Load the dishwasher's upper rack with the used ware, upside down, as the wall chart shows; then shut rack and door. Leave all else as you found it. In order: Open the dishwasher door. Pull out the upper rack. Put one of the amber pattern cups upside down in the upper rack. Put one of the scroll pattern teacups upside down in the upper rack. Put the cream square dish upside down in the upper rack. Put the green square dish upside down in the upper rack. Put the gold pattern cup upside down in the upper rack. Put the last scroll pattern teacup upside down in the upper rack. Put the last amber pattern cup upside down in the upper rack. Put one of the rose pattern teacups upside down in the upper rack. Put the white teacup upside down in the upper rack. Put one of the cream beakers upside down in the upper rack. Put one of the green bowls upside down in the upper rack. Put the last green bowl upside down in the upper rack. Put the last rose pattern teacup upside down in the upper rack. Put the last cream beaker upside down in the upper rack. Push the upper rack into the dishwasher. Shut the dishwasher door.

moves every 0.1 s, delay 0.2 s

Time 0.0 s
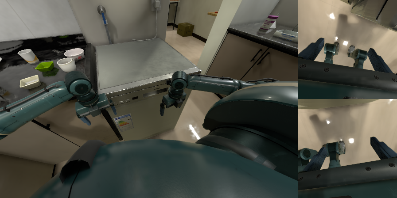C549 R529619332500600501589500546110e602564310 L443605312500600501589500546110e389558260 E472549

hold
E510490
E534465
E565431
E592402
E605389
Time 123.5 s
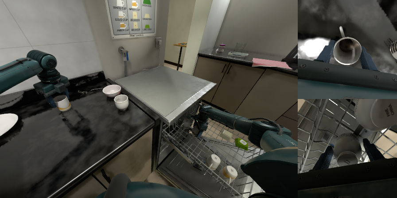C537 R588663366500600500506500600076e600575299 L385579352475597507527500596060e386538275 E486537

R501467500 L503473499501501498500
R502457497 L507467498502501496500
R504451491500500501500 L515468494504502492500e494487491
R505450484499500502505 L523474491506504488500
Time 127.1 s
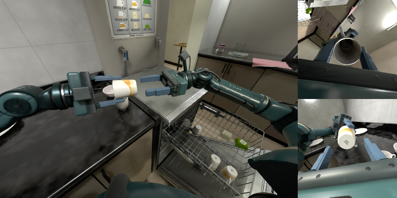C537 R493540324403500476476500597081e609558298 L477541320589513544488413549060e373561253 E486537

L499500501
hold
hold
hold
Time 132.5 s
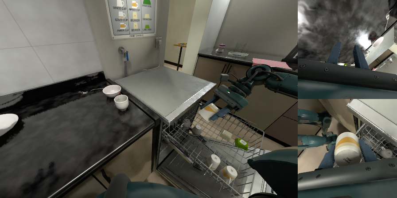C537 R568584331445583493495506600057e628538266 L374552296526586544524450583029e365536203 E486537

R538544515502503481500 L438510487491492517500
R535545516502502481500 L438509486491492517500
R533547517502503481500 L438509486491493517500
R530548517502503482500 L438509487491493517500
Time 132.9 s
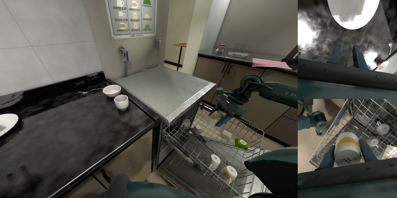C537 R584602337470595497501504600057e627541269 L348556290500594535524466591028e365539207 E486537

R527549516502502483500 L439509487491492517500
R523550516502502486500 L439509487491492517500
R518551515501501491500 L438509487491492517500
R513551514e489519518 L439510487492493517500
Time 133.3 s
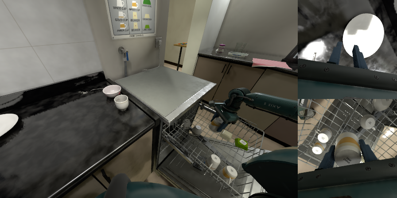C537 R597623344494600499505501600057e624549277 L323559284475594522520483596028e364543213 E486537

R508550512e488520518 L441511487493494515500e500505516
R504542510 L448512489494495511500e500504516
R500533505 L459513494497497507500
R499520503 L474511497
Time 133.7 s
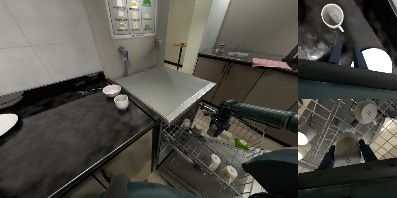C537 R602644349500600500505501600057e619558284 L298563279454589508513497599028e363546220 E486537

R499509501 L488506498
hold
L499500501499500501500
hold
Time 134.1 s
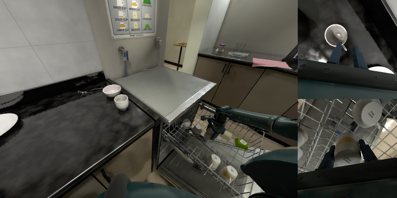C537 R602651351500600500505500600057e617561286 L289567278451587506512499599028e363547223 E486537

hold
hold
hold
R500505500 L496503501500496500500
R500511500 L492506503500492500500
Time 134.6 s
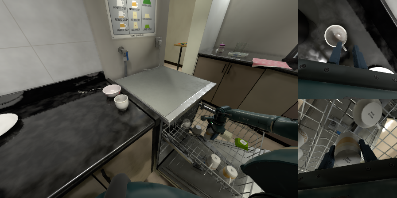C537 R602651351500600500505500600057e617561286 L288567278450587506512500599028e363547224 E486537

R500515499 L489509503500488500500
R500514499 L489511501500486500500
R500513499 L491512498500486501500
R499511500 L492513498500487501500
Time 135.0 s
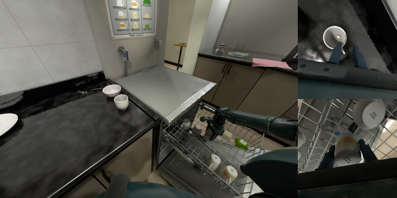C537 R602656350499600500506500600057e616563287 L285569279450587499498500600028e364547232 E486537

R500509500 L492514497500490500500
R500508500 L492514498500494500500
R500506500 L492513498500497500500
R500504500 L494511498
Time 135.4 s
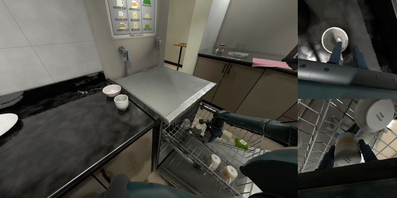C537 R602661350499600500505500600057e614566288 L281575278451587491482500598028e366548239 E486537

R500503500 L497507499
hold
hold
R500503500500500500514 L500499500500500501494
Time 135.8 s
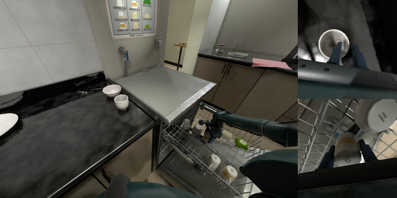C536 R602662351500600500506500600057e614566288 L279579277451587490480500598028e366548240 E486537

hold
L500499501500500500494
hold
L500500500500500500494
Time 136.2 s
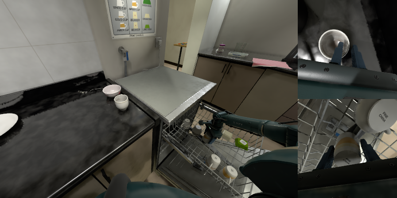C537 R602662350500600500506500600071e614566288 L279579277451586490480500598018e366548240 E486537

hold
L500500500500500500497
hold
L500500500500500500497
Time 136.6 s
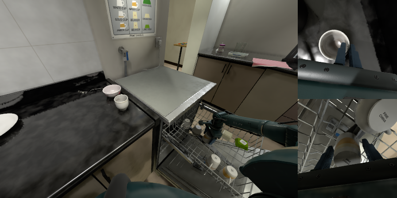C537 R602662350500600500506500600071e614566288 L279579277451586490480500598007e366548240 E486537

hold
R500498500 L500499500
R500490500 L500490500500500500504
R500479500 L501479501
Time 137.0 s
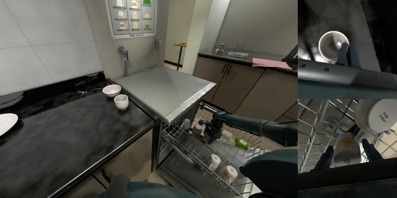C537 R602662350500600500506500600071e614566288 L279579277451587490480500598006e366548240 E486537

R501466500 L511469502501501499500
R500456499 L522465505502502498500
R498449496500500501500 L536469508505504496500
R496448491499500503517 L548477511508506493500
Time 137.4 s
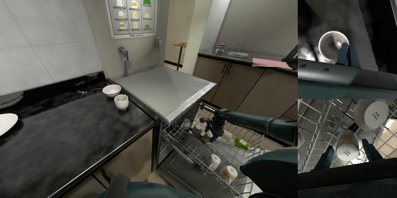C537 R602651350500600500506500600071e618559284 L282569278451587492481499598006e365545238 E486537

R491449488498500509500 L555482512510507491500e496502466
R486451488498499515500 L557485513511508490500e498500468
R482455487498498518500 L557487514512509489500e499498471
R479459487498498519500 L557488514512510489500
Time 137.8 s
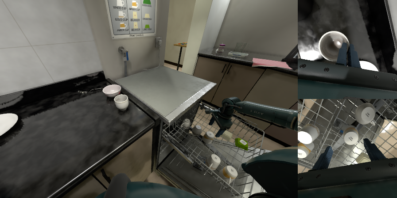C537 R599629346491600499505501600087e624549277 L302560282460591506489488599006e364547225 E486537

R477461486498498519500 L558488514512509489500
R476462486498498519500 L559489514512509489500
R474462486498499520500 L559490514512509489500
R472463487498499520500 L559490514512510489500
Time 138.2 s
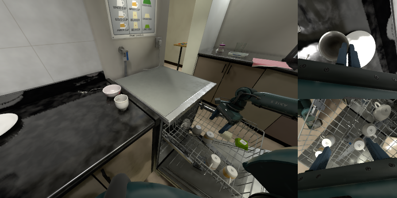C537 R590611340465594496501504600088e627542270 L327554288475593527500472596006e364543213 E486537

R469464487498498520500 L560489514512510489500
R468465487498498519500 L560489514512509489500
R467466487498498519500 L559490514513509489500
R466467487498498519500 L559491514513509489500
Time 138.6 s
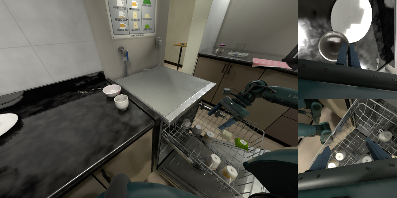C537 R578595334440580493497507600088e628538265 L352550294494589544507456590006e366535203 E486537

R465468488498498520500 L560490514512509489500
R464469489498499520500 L560490515512510490500
R463470490498499519500 L560490515513510490500
R462471490498498519500 L559490514513509489500
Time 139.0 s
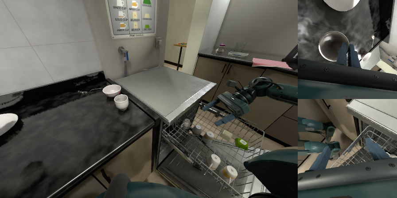C537 R563581329420559489492508599088e628537263 L377546299513580559511440579006e367532198 E486537

R461473491498498520500 L559490513512509489500
R460474492498498520500 L560490514512510489500
R460475493498498519500 L560490514512510489500
R459477494499498519500 L559490513512509489500
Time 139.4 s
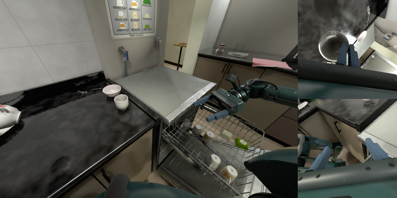C537 R545568324406531485487508599088e628538265 L405542305535564569511424564006e367534200 E486537

R459478495499499519500 L559490513512509490500
R459479496498499519500 L560490513513509490500
R459481497498498519500 L559491514513509489500e496527541
R458482498498498520500 L559491514512509489500e500526548
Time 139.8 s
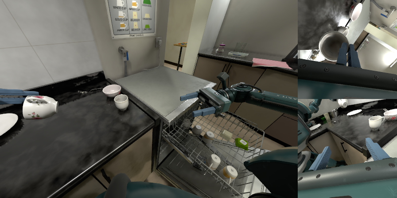C537 R529559322402508482483505598088e626544272 L426539310550548572508414551006e364543212 E486537

R458484499498499520500e484523530 L558491513512510490500e505529553
R458485500498499519500 L558492513512509490500e510530555
R456486502498499518500 L557493514510508491500
R455488503498499516500 L554494514508506493500
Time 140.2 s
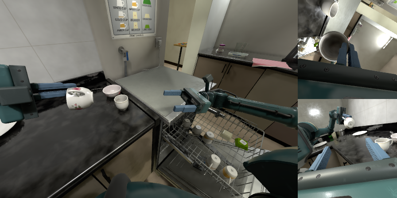C537 R511552321404479480479503598088e619554285 L451536315565526571500406534006e366555234 E486537

R461491503499499511500 L544497514505504496500
R469494503500500505500 L533499512503502498500
R483497502 L518499508
R494499500
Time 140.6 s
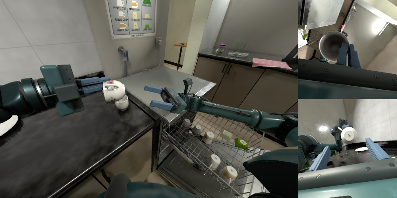C537 R494547322411460478476500597088e607566297 L472534321573514567495403525006e375565255 E486537

R500500500500500500500
hold
L500500500
hold
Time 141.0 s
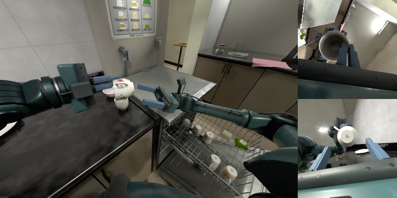C537 R491546323411459478476500597088e606567298 L475534322573513567495403525006e377565257 E486537

hold
R500501500
L501500499
R500501499
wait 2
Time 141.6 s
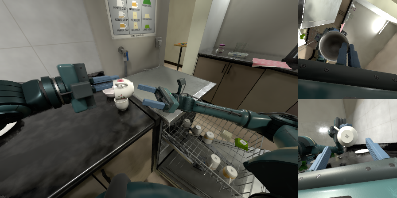C537 R491547323411459478476500597088e606567298 L475534322573513567495403525006e377565257 E486537

hold
R493497498499500500500
R485493495
R477490493498499501500
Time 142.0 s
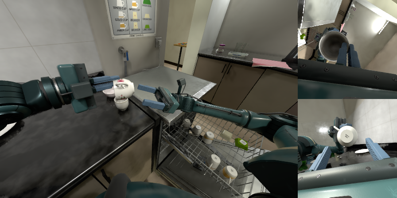C537 R490547322411459479476500597088e605567298 L475534322573513567495403525006e377565257 E486537

R474488492497499501500
R476488493
R480490495 L500500500500500499500
R485493496
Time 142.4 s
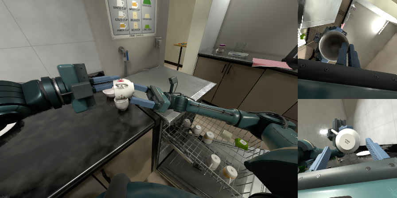C537 R480542319412458479475503597088e599570303 L475534322573513567494403525006e377565257 E486537

R489495497
R494497498
R498499500
hold
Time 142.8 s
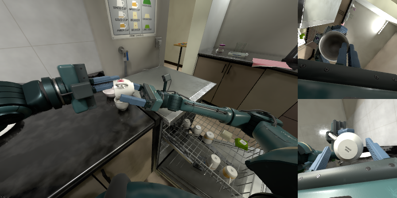C537 R475539318412458479475503597088e595571306 L475534322573512567494403525006e377566257 E486537

R500500500500500500494
hold
R500500500500500500494
hold
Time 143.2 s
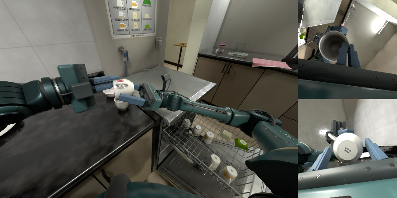C537 R475539318412458479475503597082e595571306 L475534322573512567494403525006e377566257 E486537

R500500500500500500494
hold
R500500500500500500494
hold
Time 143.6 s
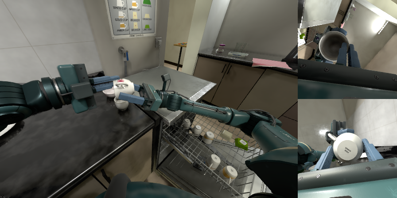C537 R475540318412458479476503597068e595571306 L475534322573513567494403525006e377566257 E486537

R500499499500499500494
hold
R500500499500500501500
hold
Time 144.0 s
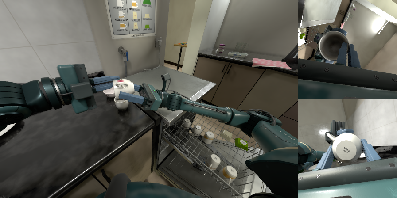C537 R475539318412458479475503597066e595570306 L475534322573512567494403525006e377566257 E486537

hold
hold
L499499501500500500520
hold
hold
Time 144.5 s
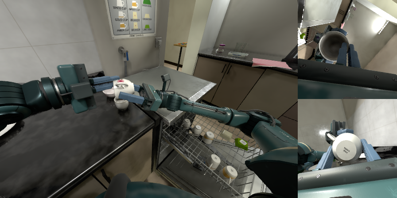C537 R475540318412457479476503597066e594571306 L475534322573513567494403525006e377565257 E486537

hold
hold
hold
R507500502 L496500495
